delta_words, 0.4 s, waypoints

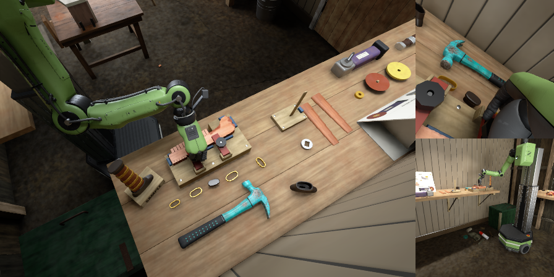R -38 705 289, -4 100 -1, 40 0 -92, 20, tips 21 24 124, 15 75 125, 7 44 74, -10 40 66. Base. Camera 1623, -1 90 43, 100 1 0

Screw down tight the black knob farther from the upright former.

R left 25 near 4 tipnear 1 tipleft 3 open 6t494494501i500499501m500500499r500500500 B500500500
